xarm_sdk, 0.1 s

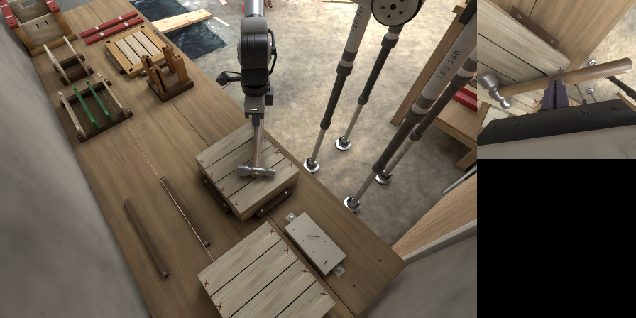R 631 -67 111, 0 0 -100, -66 -75 0, 2. Base. Camera 932 329 686, -27 -47 -84, -81 59 -7
arm.set_servo_cartesian([631.3, -67.2, 110.8, 179.9, 0.1, -41.4])
arm.set_gripper_position(19)
base.move(0.0, 0.0, 0.0)

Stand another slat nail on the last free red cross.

arm.set_servo_cartesian([624.6, -73.2, 106.3, 178.9, 1.2, -41.4])
arm.set_gripper_position(0)
base.move(0.0, -0.1, 0.0)
